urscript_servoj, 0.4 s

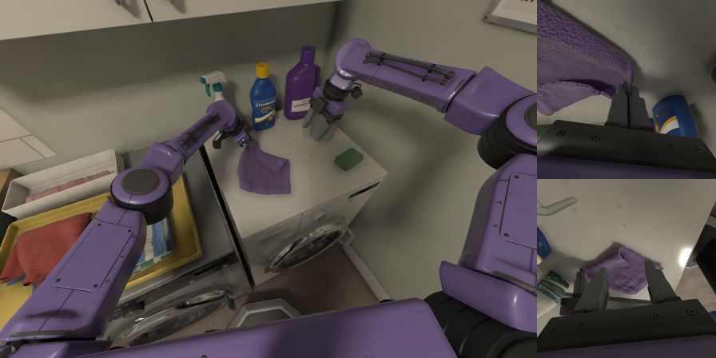R joints 123 38 54 75 -23 -90 -65, 602 -223 174, 5 25 -97, -88 -44 -16, 53. L joints 89 -5 72 24 -39 -64 -37, 723 -26 38, 29 -43 -85, 94 29 17, 6. Torso joints 706. Base. Head -8 52. Camera 124 -11 565, 61 -9 -79, -14 -99 0
servoj([2.1549, 0.6654, 0.9508, 1.3104, -0.4049, -1.5717, -1.1402]) # right
rq_move(110) # right
servoj([1.5487, -0.0845, 1.2608, 0.4175, -0.6866, -1.1213, -0.6460]) # left
rq_move(237) # left
set_torso([0.706])
set_base([0.000, 0.000, 0.0000])
set_head([-0.1396, 0.9090])

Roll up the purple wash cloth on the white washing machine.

servoj([2.1062, 0.5125, 0.9152, 1.3275, -0.4511, -1.5231, -1.0781]) # right
servoj([1.5481, -0.0862, 1.2612, 0.4147, -0.6860, -1.1224, -0.6464]) # left
rq_move(235) # left
set_base([0.000, 0.000, 0.0002])
set_head([-0.1377, 0.9085])
